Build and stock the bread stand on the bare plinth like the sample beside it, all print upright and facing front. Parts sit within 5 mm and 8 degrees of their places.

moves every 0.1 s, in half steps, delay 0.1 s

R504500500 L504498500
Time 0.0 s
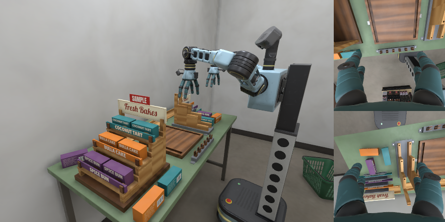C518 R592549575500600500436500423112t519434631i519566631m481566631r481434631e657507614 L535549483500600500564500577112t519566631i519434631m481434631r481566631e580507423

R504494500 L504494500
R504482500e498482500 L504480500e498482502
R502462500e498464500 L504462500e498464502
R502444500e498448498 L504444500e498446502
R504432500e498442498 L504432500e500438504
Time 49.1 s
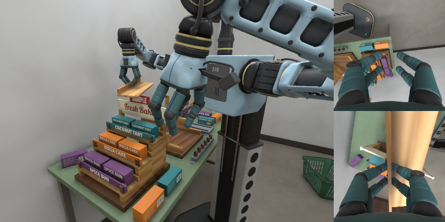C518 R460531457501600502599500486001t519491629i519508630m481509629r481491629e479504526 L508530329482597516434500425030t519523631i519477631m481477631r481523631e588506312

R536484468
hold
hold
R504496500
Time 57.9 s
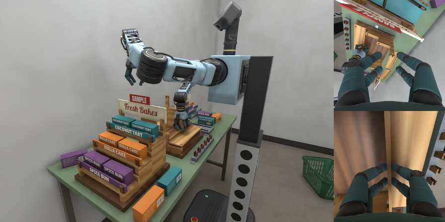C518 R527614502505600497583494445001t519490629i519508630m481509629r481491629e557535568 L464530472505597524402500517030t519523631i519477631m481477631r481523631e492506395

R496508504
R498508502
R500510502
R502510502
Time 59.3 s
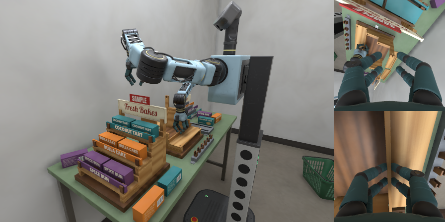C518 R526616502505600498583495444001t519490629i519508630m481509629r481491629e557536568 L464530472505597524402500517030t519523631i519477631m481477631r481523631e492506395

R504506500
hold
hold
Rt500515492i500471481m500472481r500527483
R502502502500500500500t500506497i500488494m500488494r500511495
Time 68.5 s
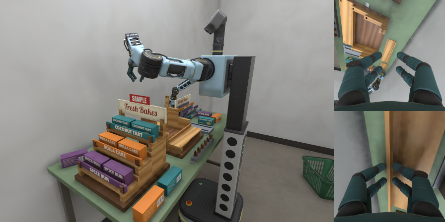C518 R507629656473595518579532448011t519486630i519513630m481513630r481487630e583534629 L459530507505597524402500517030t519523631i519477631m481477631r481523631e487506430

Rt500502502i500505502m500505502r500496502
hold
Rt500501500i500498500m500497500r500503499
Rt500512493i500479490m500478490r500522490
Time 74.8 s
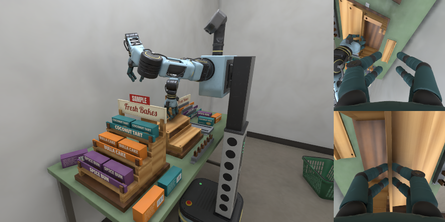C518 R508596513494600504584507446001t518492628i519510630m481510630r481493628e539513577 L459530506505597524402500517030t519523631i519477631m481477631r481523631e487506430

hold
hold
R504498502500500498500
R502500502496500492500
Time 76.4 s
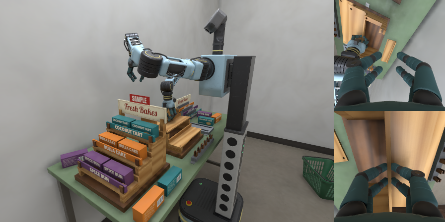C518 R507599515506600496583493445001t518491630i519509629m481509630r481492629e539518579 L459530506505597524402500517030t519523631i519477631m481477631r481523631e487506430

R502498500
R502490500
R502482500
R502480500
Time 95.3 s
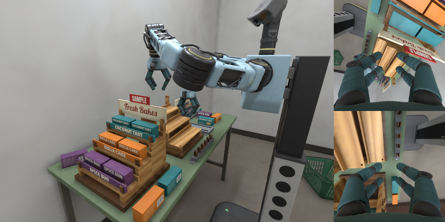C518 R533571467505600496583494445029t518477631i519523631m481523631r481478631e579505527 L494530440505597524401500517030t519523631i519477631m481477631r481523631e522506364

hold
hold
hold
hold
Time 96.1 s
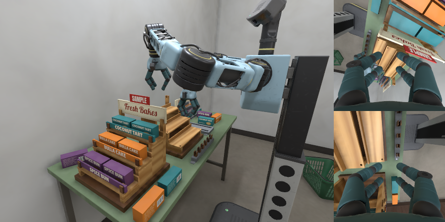C518 R533573465504600495583494445029t518477631i519523631m481523631r481478631e579506527 L495530440505597524401500517030t519523631i519477631m481477631r481523631e523506363

R528596460488498514500e496544500
R534612454486498514500e496550498
R538620450486498516500e496556492 Le498502502
R538622450484498516500e496560488
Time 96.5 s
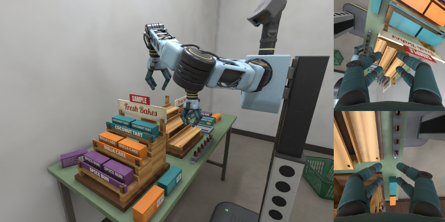C518 R537587459497599490584497446029t518477631i519523631m481523631r481478631e579512527 L495530440505597524401500517030t519523631i519477631m481477631r481523631e523506363

R532612456486498514500
R526596468488498512500
R518572480492498510500
R510550490
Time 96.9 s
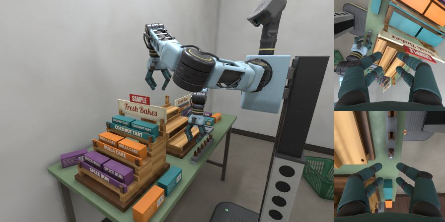C518 R541607451489598482585499447029t518477631i519523631m481523631r481478631e578523524 L495530440505597524401500517030t519523631i519477631m481477631r481523631e523507363

R506528496496500504500
R504514500
hold
hold
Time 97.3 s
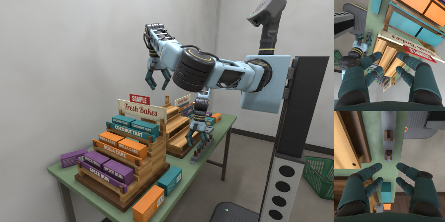C518 R542612450488597480585500447029t518477631i519523631m481523631r481478631e578525524 L495530440505597524401500517030t519523631i519477631m481477631r481523631e523507363

hold
R502512500
R500528500
R500548500500502502500
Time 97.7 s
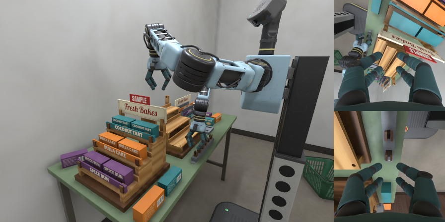C518 R542613450487597480585500447029t518477631i519523631m481523631r481478631e578526524 L495530440505597524401500517030t519523631i519477631m481477631r481523631e523507363

R500558500t500503500i500497500m500497500r500503500
R502556500t500506498i500492498m500492498r500509497
R502546500t500503500i500497500m500497500r500502500
R502528502t500506498i500491497m500491497r500510497
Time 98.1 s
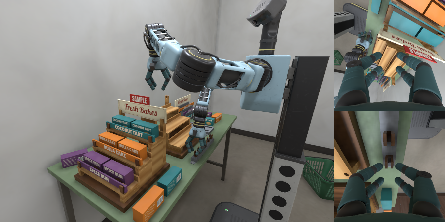C518 R542622450487597480584500446022t518481630i519519630m481519630r481482630e579531522 L495530440505597524401500517030t519523631i519477631m481477631r481523631e523507363

R502514502t500498501i500502501m500502501r500498501
Rt500499501i500502501m500502501
Rt500502501i500504502m500499502r500501502
hold
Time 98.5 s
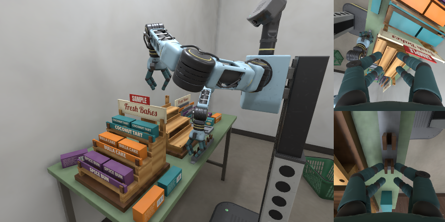C518 R542625450487597480584501446021t518481631i519519631m481518631r481482631e579534521 L495530440505597524401500517030t519523631i519477631m481477631r481523631e523507363

Rt500505500
Rt500505500m500495500r500505500
Rt500504499i500492498m500493498r500508498
Rt500514493i500476490m500478489r500522489
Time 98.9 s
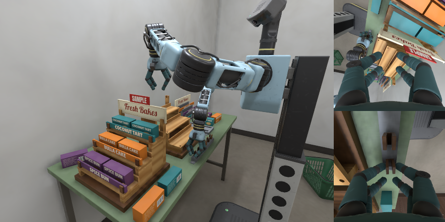C518 R542625450486597480584501446016t518487631i519519631m481513631r481488631e579533521 L495530440505597524401500517030t519523631i519477631m481477631r481523631e523507363

Rt500522488i500465481m500468480r500532479
Rm500473482r500527481
Rm500476485r500524485
Rt500519490i500469483m500477486r500523485
hold
Rm500478486
Rt500519491i500470484r500522486
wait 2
R502482500
R504464500t500518491m500479487r500521487
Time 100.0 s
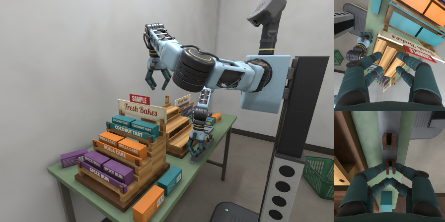C518 R542625450487597480584501446012t518488630i519516630m481506628r481495628e579533521 L495530440505597524401500517030t519523631i519477631m481477631r481523631e523507363

R504446500e496464512
R500434502e496460514
R492436504498500498500i500471485e496460512
R478444510e500472514
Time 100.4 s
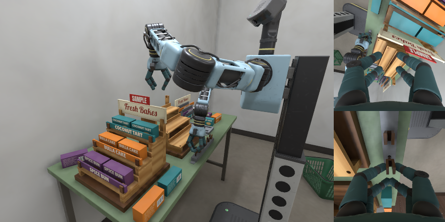C518 R542618450486597480584501446012t518488630i519516630m481506628r481495628e579529523 L495530440505597524401500517030t519523631i519477631m481477631r481523631e523507363

R452448522496500496500e500482510
R428450530496500496500
R412456540494502496500
R410468542494502496500
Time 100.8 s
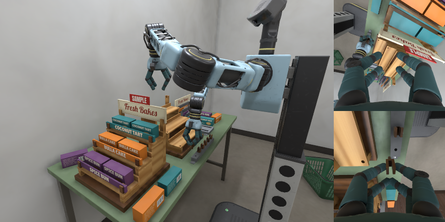C518 R535609453488597478584498446012t518488630i519516630m481506628r481495628e579525525 L495530440505597524401500517030t519523631i519477631m481477631r481523631e523507363

R426488538
R448502530
R472508518498500500500
hold
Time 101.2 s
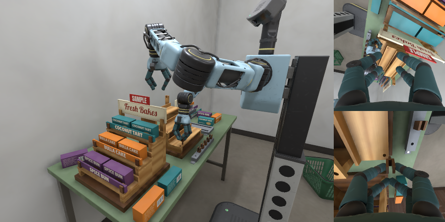C518 R522606459490597476584495446012t518488630i519516630m481506628r481495628e579527524 L495530440505597524401500517030t519523631i519477631m481477631r481523631e523507363

R498502504
hold
Rt500517492i500470484
hold
hold
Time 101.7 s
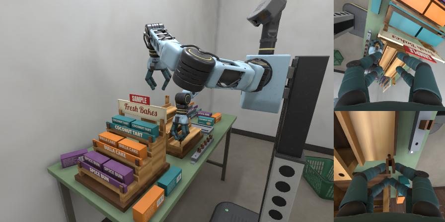C518 R520607460490596475584495446012t518488630i519516630m481506628r481495628e579528523 L495530440505597524401500517030t519523631i519477631m481477631r481523631e523507363

R502502500
R502506500
R502510500
R502512500
R502512500
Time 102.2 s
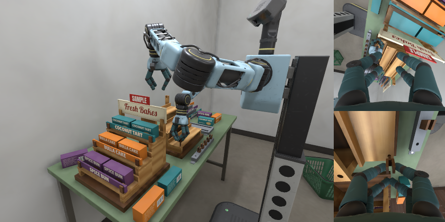C518 R520608460490596475584495446012t518488630i519516630m481506628r481495628e579529523 L495530440505597524401500517030t519523631i519477631m481477631r481523631e523507363

R502512500
R502512500
R504512502
R504512502
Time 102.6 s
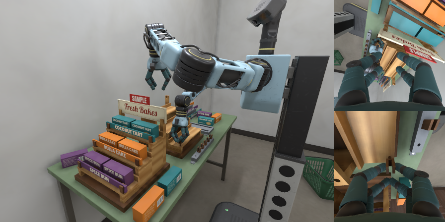C518 R520610460490596475584495446012t518488630i519516630m481506628r481495628e579530522 L495530440505597524401500517030t519523631i519477631m481477631r481523631e523507363

R502512502
R502512502
R502516502
R502498500
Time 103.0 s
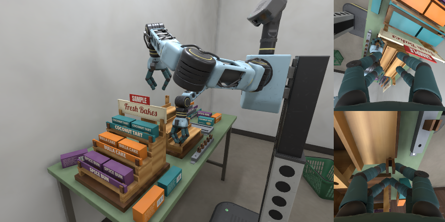C518 R520611460490596476584495446011t518488630i519516630m481506628r481495628e579531522 L495530440504597524401500517030t519523631i519477631m481477631r481523631e523507363

hold
R502498500
hold
hold
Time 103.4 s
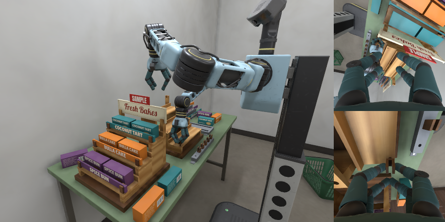C518 R520611460491597476584495446011t518488630i519516630m481506628r481495628e579531522 L494530440505597524401501517030t519523631i519477631m481477631r481523631e523507363

hold
R504498502
R502496500
hold
R502496500
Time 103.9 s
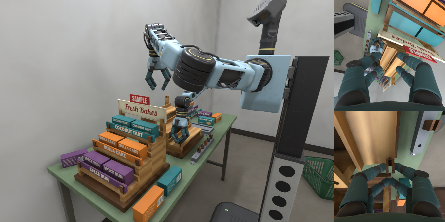C518 R520611460490596476584495446011t518488630i519516630m481506628r481495628e579531522 L495530440505597524401500517030t519523631i519477631m481477631r481523631e523507363

hold
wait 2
R504498500504502502500
R506500500506502504500
R506502500508500504500
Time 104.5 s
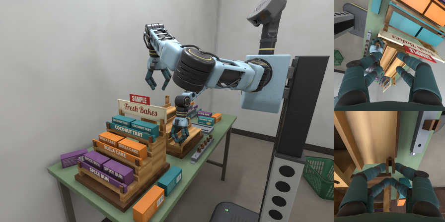C518 R520611460490597476584495446011t518488630i519516630m481506628r481495628e579531522 L495530440505597524401500517030t519523631i519477631m481477631r481523631e523507363

R504506500
R504510500
R504514500
R504514500
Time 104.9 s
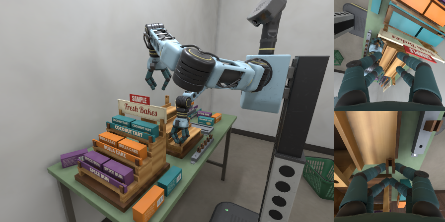C518 R520612460488597479584498446011t518488630i519516630m481506628r481495628e578530521 L495530440505597524401500517030t519523631i519477631m481477631r481523631e523507363

R504514502
R504512502
hold
Ri500470483
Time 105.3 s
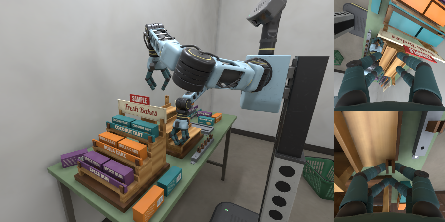C518 R520614460488597479584498446011t518488630i519516630m481506628r481495628e579532520 L495530440505597524401500517030t519523631i519477631m481477631r481523631e523507363

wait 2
Rt500509496i500484493m500489494r500511494
Rt501500500i500500501m500499500r500499500
Rt500498500i500502500m500502500r500498500
Rt500496500i500504500m500504500r500496500
R502500500t500493500i500507500m500510501r500490501
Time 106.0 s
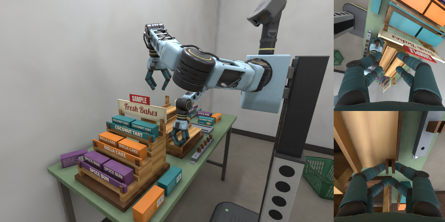C518 R520614460488597479584498446015t519486630i519518631m481507628r481493629e579532520 L495530440505597524401500517030t519523631i519477631m481477631r481523631e523507363

Rt500491501i500508500m500511502r500488502
Rt500494501i500503500m500511502r500489502
Ri500499500r500492502
R504490500m500505501
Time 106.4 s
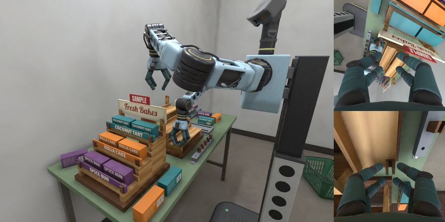C518 R520615460489597479584498446030t519478631i519524631m481517630r481483630e579532520 L495530440505597524401500517030t519523631i519477631m481477631r481523631e523507363

R504474500
R506454502i500500501m500503501r500498500
R510438502500500502500
R526436504i500501500e504456534
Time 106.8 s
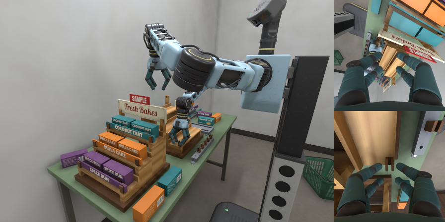C518 R520611460488597479584498446028t519478631i519522631m481521631r481479631e578530521 L495530440505597524401500517030t519523631i519477631m481477631r481523631e523507363

R552448506e508456542
R582474508500498500500e516462552
R608504506
R618526501500498500500
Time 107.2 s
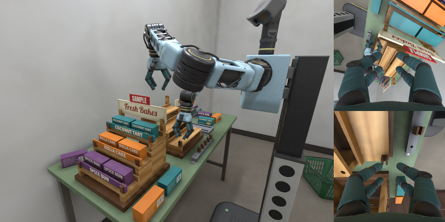C518 R526603461487597479584500446029t519478631i519523631m481523631r481478631e580523528 L495530440505597524401500517030t519523631i519477631m481477631r481523631e523507363

R614540499500498500500
R594544498500498500500
R566540498
R538530498
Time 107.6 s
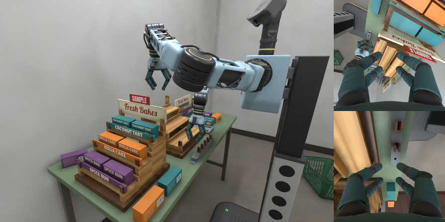C518 R544608461486597480584501447029t519478631i519523631m481523631r481478631e583523534 L495530440505597524401500517030t519523631i519477631m481477631r481523631e523507363

R520520500
R510510500
hold
hold
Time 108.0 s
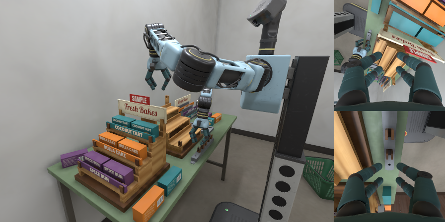C518 R548612461487597479585500447029t519478631i519523631m481523631r481478631e583525535 L495530440505597524401500517030t519523631i519477631m481477631r481523631e523507363

hold
hold
R502514500
R502528500502500500500
R502548500
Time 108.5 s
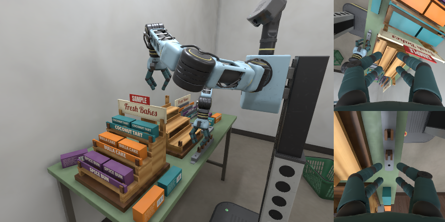C518 R548613461487597479585500447029t519478631i519523631m481523631r481478631e583525535 L495530440505597524401500517030t519523631i519477631m481477631r481523631e523507363

R504558500i500499500m500499500
R502556502t500505499i500492498m500491498r500508498
R504546502t500503500i500497500m500497500r500503500
R502528500t500507498i500489497m500489497r500511497
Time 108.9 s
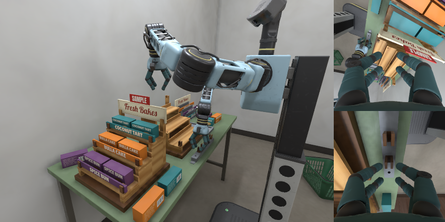C518 R548623461487597480585500447022t519481631i519519630m481518630r481482630e583531532 L495530440505597524401500517030t519523631i519477631m481477631r481523631e523507363

R504514500t500499501i500501501m500501501r500499501
Rt500499501m500502501
Rt500502501i500503501m500498501r500501501
Rt500505500r500503501
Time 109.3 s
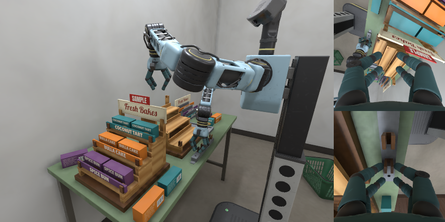C518 R549625461487597480585500447021t519481631i519518631m481517631r481482631e583533531 L495530440505597524401500517030t519523631i519477631m481477631r481523631e523507363

hold
Rt500505500m500496500r500504500
Rt500505498i500493498m500494497r500506497
Rt500514494i500478491m500479490r500521490
